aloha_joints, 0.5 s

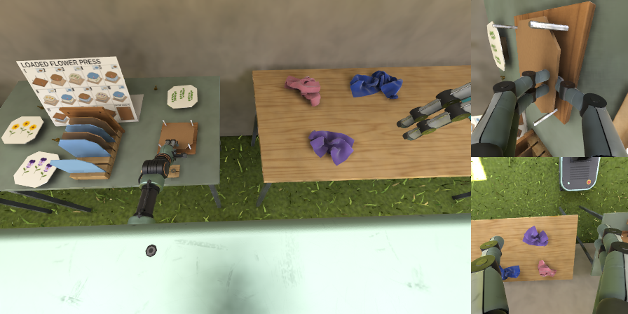R joints 34 109 134 -53 102 133, 277 -353 564, 0 0 -100, 0 100 0, 126, tips 0 -75 146, 12 74 147, -12 74 147. L joints -4 4 83 5 -29 -1, 555 265 42, 75 0 -66, -66 1 -75, 2, tips 0 12 147, 12 -8 146, -12 -8 146. Torso joints 862. Base. Camera 114 -3 803, 45 -1 -89, -3 -100 0
[-0.077, 0.071, 1.443, 0.080, -0.514, -0.020, 0.02, 0.000, 0.012, 0.147, 0.012, -0.008, 0.146, -0.012, -0.008, 0.146, 0.596, 1.904, 2.346, -0.928, 1.783, 2.314, 1.00, 0.000, -0.075, 0.146, 0.012, 0.074, 0.147, -0.012, 0.074, 0.147, 0.862, 0.000, 0.000, 0.000]

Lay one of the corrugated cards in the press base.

[-0.092, 0.074, 1.466, 0.078, -0.540, -0.016, 0.08, 0.000, 0.016, 0.147, 0.012, -0.012, 0.146, -0.012, -0.012, 0.146, 0.600, 1.900, 2.347, -0.928, 1.788, 2.317, 1.00, 0.000, -0.075, 0.146, 0.012, 0.074, 0.147, -0.012, 0.074, 0.147, 0.862, 0.000, 0.000, 0.000]
